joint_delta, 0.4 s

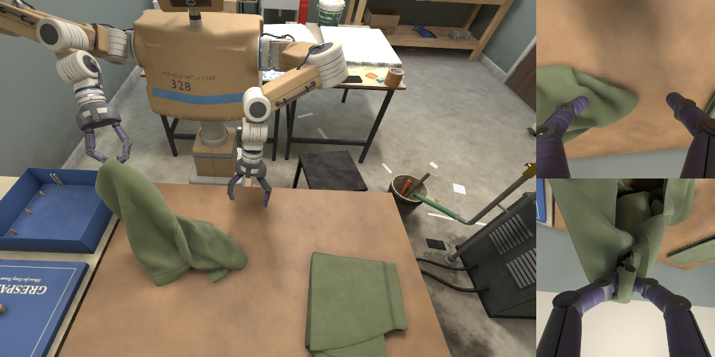R joints 132 35 -110 120 -52 -8 59, 481 -136 1142, 62 34 -70, -48 88 0, 0, tips 0 -11 144, 0 6 142. L joints 114 25 -119 109 -59 -2 73, 438 187 953, 27 -7 -96, 18 98 -2, 89, tips 0 55 147, 0 -51 148. Torso joints 514. Base. Camera 936 232 1630, -66 2 -75, -2 100 4

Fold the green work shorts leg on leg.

R500501500501500500500500t500523487i500473483 L437398517431473450687501t500498499i500497499 B500500500
